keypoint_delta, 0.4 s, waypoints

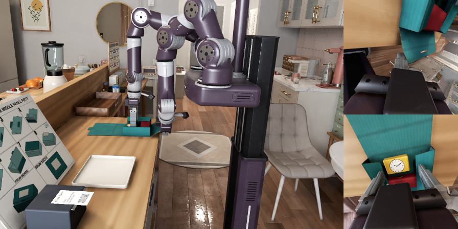R -173 448 1385, -1 100 1, -3 -1 100, 94. L -14 475 1300, -2 77 64, -2 -64 77, 0. Base. Camera 498, 1 28 96, 100 -4 0

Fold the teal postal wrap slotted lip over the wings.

R499507502503499497503502497 L468461506502499502501499502 B500499500
